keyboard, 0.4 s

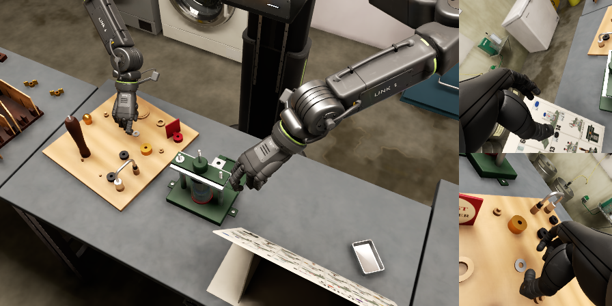R -270 939 779, 0 100 0, -11 0 -99, 20, tips 14 16 90, 14 62 92, 5 36 62, -9 34 56, -18 32 50. L 60 664 425, 0 100 0, 92 0 39, 50, tips 12 -8 104, 20 -70 106, 5 -71 105, -8 -34 56, -18 -33 50. Base. Camera 985, 2 81 59, 100 -2 0

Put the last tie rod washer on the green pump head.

R> f30 L> x1
